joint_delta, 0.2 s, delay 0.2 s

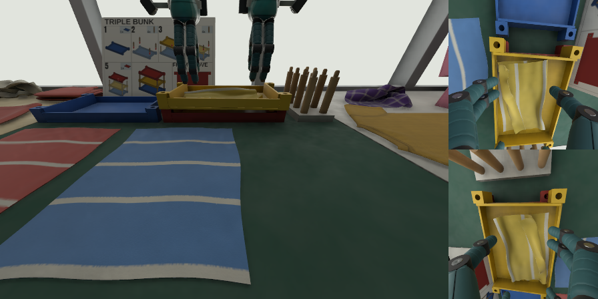R joints 114 44 -73 78 -91 89 58, 606 -75 118, 13 0 -99, -99 -1 -13, 84, tips 0 -53 146, 12 49 147, -12 48 146. L joints 118 46 -81 79 -86 85 59, 600 77 114, 12 0 -99, 99 0 12, 83, tips 0 52 145, 12 -49 147, -12 -48 146. Torso joints 397. Base. Head 0 32. Camera 187 0 144, 85 0 -53, 0 -100 0

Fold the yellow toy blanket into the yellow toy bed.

R505476498452502502476471t500511500i500481500m500480500 L500476500448504504470471t500489500i500519500m500520500 B500500500
